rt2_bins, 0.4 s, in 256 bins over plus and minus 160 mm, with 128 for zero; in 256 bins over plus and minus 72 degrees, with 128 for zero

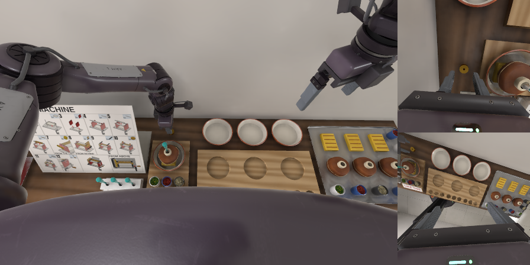R 377 -278 437, 0 0 -100, 34 -94 0, 110. L 509 121 63, 0 0 -100, -100 2 0, 42. Base. Head 0 63. Camera 120 -1 771, 45 0 -89, 0 -100 0

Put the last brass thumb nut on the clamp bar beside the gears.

0 128 128 128 128 128 128 0 128 128 113 128 128 128 157 128 128 128 128 128
